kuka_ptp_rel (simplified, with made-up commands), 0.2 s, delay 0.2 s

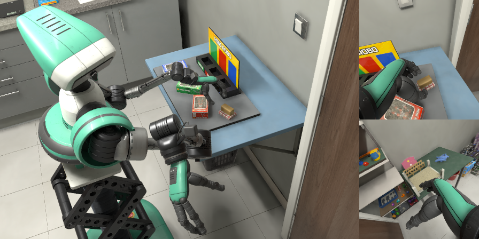R joints 73 12 43 133 106 102 -139, 182 -605 408, 52 -53 -66, -80 -57 -18, 96, tips 15 -12 123, 21 106 124, 4 106 125, -13 107 122, -28 104 102. L joints 32 12 -28 105 14 -71 49, 575 23 121, 19 -43 -88, -98 -12 -16, 49, tips 16 -18 124, 21 -80 126, 4 -83 125, -12 -82 122, -27 -85 109. Torso joints 285. Base. Camera -55 -1046 1179, 28 67 -69, 89 -45 -8

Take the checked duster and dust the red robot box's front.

R: PTP_REL {A1 0.08, A2 0.05, A3 -0.07, A4 0.01, A5 -0.05, A6 0.05, A7 -0.06}
L: PTP_REL {A1 2.71, A2 0.75, A3 -3.89, A4 -3.14, A5 -0.48, A6 0.57, A7 3.92}
L: GRIP(53.6)
